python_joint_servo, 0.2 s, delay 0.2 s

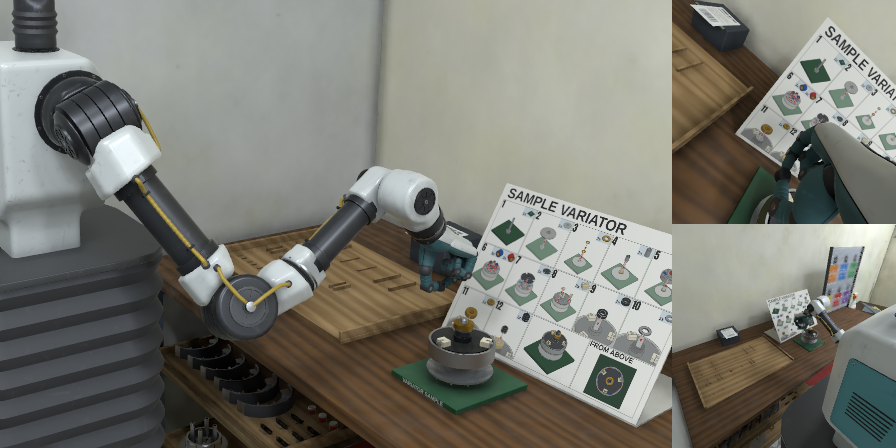R joints 24 27 101 29 -84 1, 542 -357 132, 3 0 -100, 100 8 3, 5, tips 18 32 106, 19 60 108, 7 45 63, -10 42 56, -22 42 51. Torso joints 398. Base. Camera -521 -1460 761, 57 76 -32, 81 -59 4
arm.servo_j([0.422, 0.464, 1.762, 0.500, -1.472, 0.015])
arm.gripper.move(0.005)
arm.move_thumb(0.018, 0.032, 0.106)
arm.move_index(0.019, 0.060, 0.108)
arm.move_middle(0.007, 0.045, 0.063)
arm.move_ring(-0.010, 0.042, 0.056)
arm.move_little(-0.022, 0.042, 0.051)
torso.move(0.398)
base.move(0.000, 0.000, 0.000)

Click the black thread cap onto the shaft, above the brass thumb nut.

arm.servo_j([0.386, 0.717, 1.729, 0.705, -1.387, 0.084])
arm.gripper.move(0.000)
arm.move_thumb(0.018, 0.038, 0.103)
arm.move_index(0.020, 0.051, 0.104)
